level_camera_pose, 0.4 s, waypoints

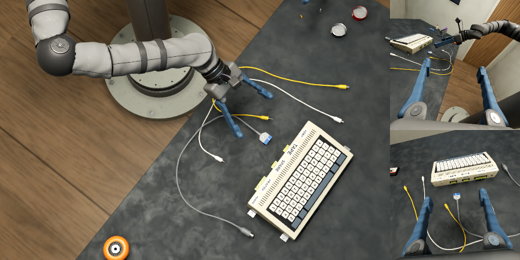R 119 1314 446, 60 66 -46, -61 0 -79, 124. L 212 1221 787, -53 20 -82, -84 -26 48, 124. Camera 1440, -3 96 29, 100 3 0
R530828362560566454439500421124 L553805447447520418416474548124

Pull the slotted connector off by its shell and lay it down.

R527824364560565454439500421124
